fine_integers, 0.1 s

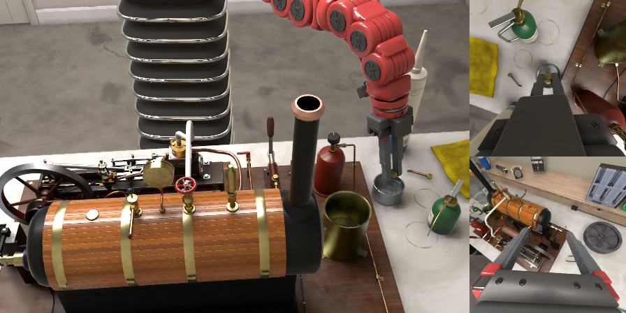R 749 -205 1315, 60 50 -62, 54 -83 -16, 80. L 623 544 972, 26 16 -95, 53 -85 0, 16. Camera 1370 286 1782, -69 -5 -72, -5 100 -3
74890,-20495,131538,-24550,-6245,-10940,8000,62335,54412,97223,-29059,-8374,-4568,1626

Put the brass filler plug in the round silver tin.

74876,-20497,131546,-24542,-6235,-10942,8000,62366,54378,96874,-29038,-8370,-4556,0
